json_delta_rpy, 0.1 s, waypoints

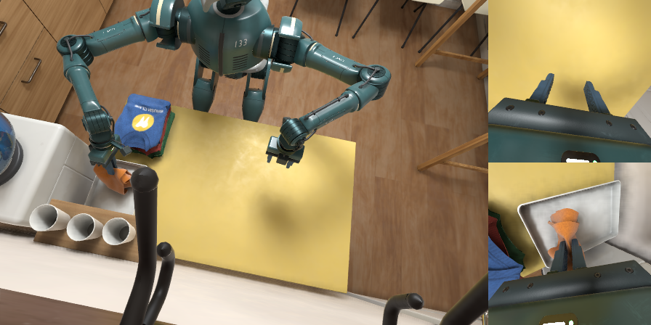R 577 -288 882, 41 -1 -91, 91 0 41, 10. L 436 270 910, 8 0 -100, 9 100 0, 59. Base. Camera 776 159 1796, -33 -1 -94, -19 98 6

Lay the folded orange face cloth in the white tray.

{"right": {"position": {"x": 26.6, "y": -0.2, "z": -23.8}, "rotation": {"roll": 0.1, "pitch": -0.1, "yaw": -0.1}, "grip": 0.05}, "left": {"position": {"x": 0.3, "y": 0.0, "z": -0.1}}, "base": {"forward": 0.4, "left": 0.8, "turn_left": 0.0}}
